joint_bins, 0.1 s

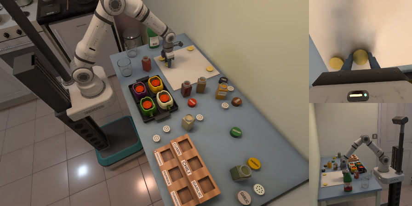R joints 2 37 102 0 42 5, 604 -17 24, 0 0 -100, -13 -99 0, 46. Torso joints 605. Base. Camera 195 -772 787, 19 53 -83, 90 -43 -7

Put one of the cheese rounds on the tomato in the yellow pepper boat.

128 126 128 128 131 128 105 128 128 128 128
